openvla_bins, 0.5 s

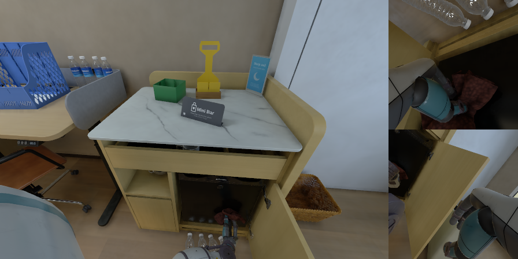R 243 758 285, 28 57 78, 58 -74 34, 40, tips 21 28 153, 30 88 154, 6 88 155. L 218 539 889, 18 -63 75, -51 -72 -48, 0, tips 37 -43 154, 30 -72 157, 5 -53 151. Base. Head 40 34. Camera 1230, 0 -83 -56

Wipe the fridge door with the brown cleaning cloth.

128 128 128 128 128 128 86 128 128 128 128 128 128 128 128 128 128 189 169 128 128 128 0 128 128 128 128 128 128 128 128 128 128 128 128 128 128
